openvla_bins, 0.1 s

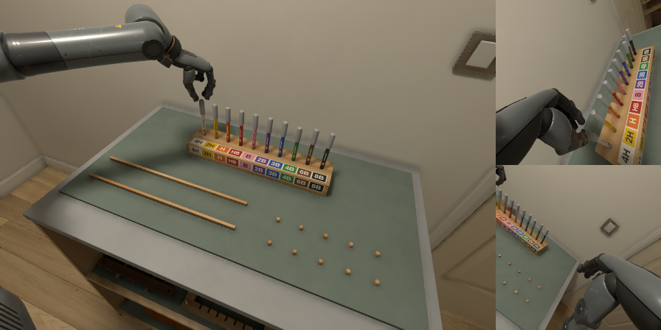R 336 63 291, -5 72 69, 33 -64 69, 96, tips 17 -13 122, 29 106 123, 6 107 125, -18 107 121. L -134 -199 733, -3 68 73, -84 38 -39, 14, tips 16 -32 124, 25 -63 125, 6 -63 125, -13 -41 58. Base. Camera 562, 4 -73 -69

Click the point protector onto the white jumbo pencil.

128 128 128 128 128 128 255 128 128 128 128 128 128 128 128 128 128 128 128 128 127 127 128 128 128 60 128 128 128 128 128 128 128 129 128 128 128 129 128 128 128
